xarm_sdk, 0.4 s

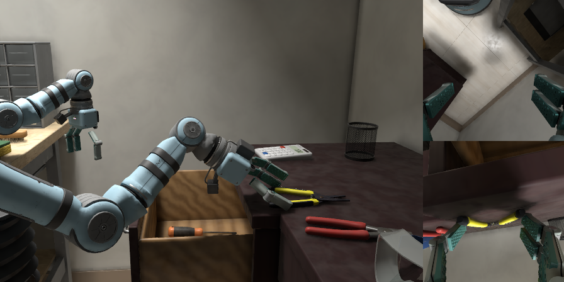R 607 -440 258, 58 -62 -53, 78 61 14, 90. L 552 212 218, 0 0 -100, 0 100 0, 120. Camera -46 -790 554, 74 62 -25, 64 -77 1
right.set_servo_cartesian([606.5, -439.6, 258.2, 164.7, 57.0, 115.1])
right.set_gripper_position(638)
left.set_servo_cartesian([552.3, 212.4, 217.9, 180.0, 0.0, 180.0])
left.set_gripper_position(850)

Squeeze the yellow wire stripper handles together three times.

right.set_servo_cartesian([612.6, -445.9, 253.1, 170.4, 57.1, 119.5])
right.set_gripper_position(849)
left.set_servo_cartesian([552.3, 212.0, 217.9, 179.9, -0.1, 180.0])
